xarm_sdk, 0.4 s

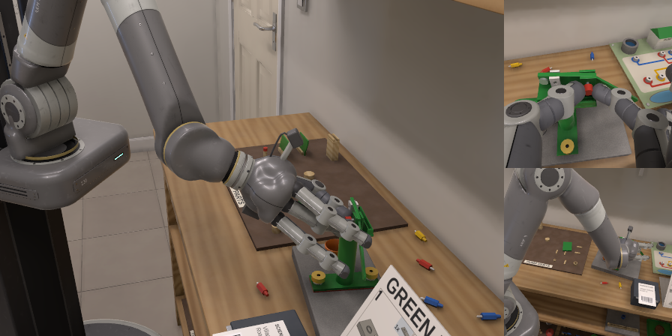R 694 -47 200, 84 30 -46, 33 -94 -1, 7, tips 0 -15 176, 30 95 176, 0 14 178, -30 99 175. Camera 818 -793 675, -31 83 -46, 94 35 0
arm.set_servo_cartesian([693.8, -47.0, 200.5, -178.8, -62.9, 18.0])
arm.set_gripper_position(37)
arm.move_thumb(0.0, -15.5, 175.7)
arm.move_index(30.3, 95.2, 176.2)
arm.move_middle(0.0, 14.5, 177.8)
arm.move_ring(-30.3, 99.5, 174.8)

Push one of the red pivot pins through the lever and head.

arm.set_servo_cartesian([693.6, -47.4, 200.6, -178.8, -62.9, 18.0])
arm.set_gripper_position(55)
arm.move_thumb(0.0, -17.8, 175.9)
arm.move_index(30.3, 94.9, 176.4)
arm.move_middle(0.0, 16.8, 177.9)
arm.move_ring(-30.3, 99.3, 174.9)
